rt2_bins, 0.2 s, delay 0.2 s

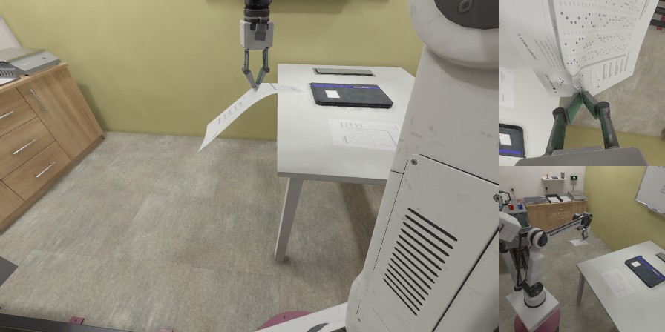R 662 9 626, 0 0 -100, 0 100 0, 3. Base. Head -14 42. Camera 60 179 857, 72 -18 -67, -24 -97 0

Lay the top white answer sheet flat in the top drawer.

0 128 128 128 128 128 128 247 149 171 147 128 128
